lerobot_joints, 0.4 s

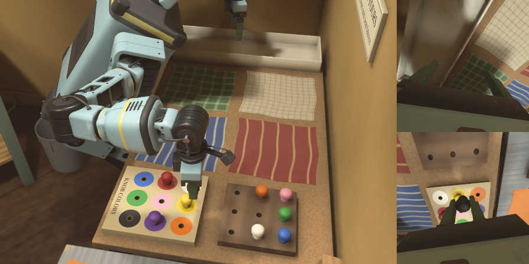R joints 108 128 -63 105 105 -98 -9, 196 -656 916, 1 1 -100, -18 -98 -1, 31. L joints 147 19 -85 104 113 -97 87, 431 29 961, 0 0 -100, 0 -100 0, 110. Torso joints 263. Base. Camera 127 -1336 1730, 9 73 -67, 99 -13 -1
{"right_j1.pos": 107.5, "right_j2.pos": 128.1, "right_j3.pos": -63.0, "right_j4.pos": 105.0, "right_j5.pos": 104.9, "right_j6.pos": -98.4, "right_j7.pos": -9.0, "right_grip.pos": 28, "left_j1.pos": 147.5, "left_j2.pos": 18.9, "left_j3.pos": -84.7, "left_j4.pos": 103.6, "left_j5.pos": 113.1, "left_j6.pos": -96.7, "left_j7.pos": 87.1, "left_grip.pos": 100, "t1.pos": 263.0, "forward.pos": 0.0, "left.pos": 0.0, "turn_left.pos": 0.0}

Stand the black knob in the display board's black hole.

{"right_j1.pos": 111.4, "right_j2.pos": 135.8, "right_j3.pos": -65.8, "right_j4.pos": 109.7, "right_j5.pos": 105.3, "right_j6.pos": -99.0, "right_j7.pos": -13.9, "right_grip.pos": 24, "left_j1.pos": 147.5, "left_j2.pos": 18.9, "left_j3.pos": -84.7, "left_j4.pos": 103.6, "left_j5.pos": 113.1, "left_j6.pos": -96.7, "left_j7.pos": 87.1, "left_grip.pos": 100, "t1.pos": 263.3, "forward.pos": 0.0, "left.pos": 0.0, "turn_left.pos": 0.0}
